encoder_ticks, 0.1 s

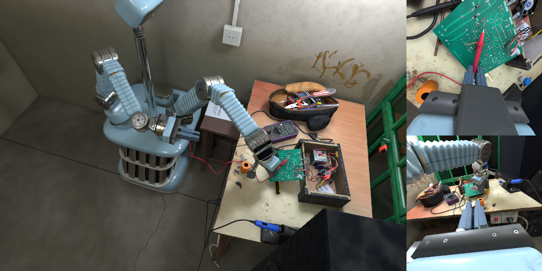R joints -78 36 -29 95 107 47 67, 306 372 898, -9 99 -9, 100 9 0, 8. L joints 42 6 -1 71 -37 75 104, 313 694 806, -9 43 -90, 58 75 31, 8. Torso joints 238. Camera 864 540 1729, -56 -14 -82, -29 96 4
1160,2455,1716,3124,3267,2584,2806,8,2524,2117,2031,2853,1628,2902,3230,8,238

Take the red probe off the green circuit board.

1165,2458,1719,3136,3281,2590,2785,0,2516,2093,2035,2850,1630,2926,3206,0,238
